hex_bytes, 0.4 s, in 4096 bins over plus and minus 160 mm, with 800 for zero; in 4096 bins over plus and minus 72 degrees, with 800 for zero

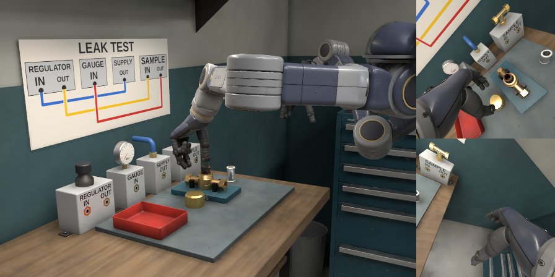R 283 242 1350, 0 100 0, -64 0 77, 96, tips 15 -12 123, 21 106 124, 4 106 125, -13 107 122, -28 104 102. L -40 307 1058, 9 99 -8, 77 -12 -63, 46, tips 15 -16 124, 24 -77 125, 7 -76 125, -10 -40 65, -21 -39 59. Base. Camera 427, 0 22 98, 100 2 0

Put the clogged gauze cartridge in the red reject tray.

7FA807804800800800000800800800800800800800800800800800800800800800B166DA7DD8A07E495888E8017F58018037FD8018007F1805800800800800800800800800800
